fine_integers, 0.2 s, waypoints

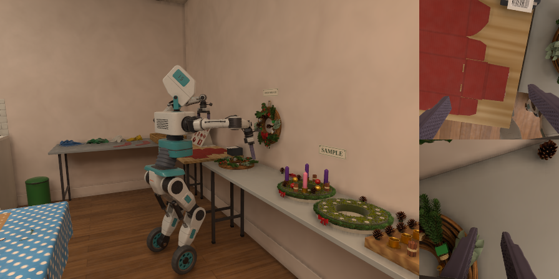R 485 -413 108, 21 -8 -97, -67 -74 -8, 40. L 484 194 317, 0 0 -100, 0 -100 0, 128. Base. Camera -1055 -1729 535, 63 76 -14, 77 -64 -2
48537,-41305,10764,-29045,11345,-3532,3985,48362,19420,31676,31407,11,-2,12800,0,0,0

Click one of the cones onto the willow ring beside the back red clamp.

50207,-47200,10677,-29779,9480,-5207,4335,48371,19411,31637,31412,9,-4,12800,6,0,0
